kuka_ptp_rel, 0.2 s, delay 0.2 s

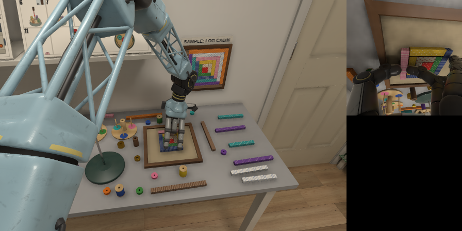R joints -9 61 -16 86 33 50 132, 757 22 25, -18 19 -97, -92 -39 10, 10, tips 0 -19 158, 30 114 165, 0 15 160, -30 114 165. Torso joints 541. Camera 92 -165 679, 75 19 -63, 25 -97 1

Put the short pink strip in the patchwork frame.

PTP_REL {A1 -0.01, A2 -0.02, A3 0.01, A4 0.08, A5 0.01, A6 -0.05, A7 -0.03}
GRIP(6.9)
